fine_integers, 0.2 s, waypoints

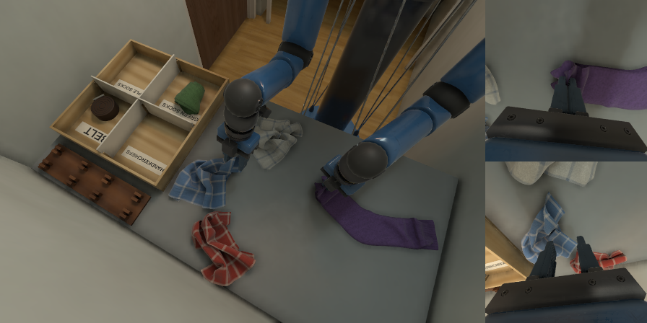R 442 -274 117, 24 -5 -97, 23 97 1, 39. L 388 -5 38, -5 -7 -100, 53 85 -9, 5. Base. Camera 660 -139 731, -33 -17 -93, -36 93 -4
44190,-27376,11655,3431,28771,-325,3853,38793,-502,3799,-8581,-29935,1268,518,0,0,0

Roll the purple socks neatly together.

44198,-27378,11635,3431,28772,-327,3853,39283,283,4656,-8373,-29679,2733,403,-5,-6,-4
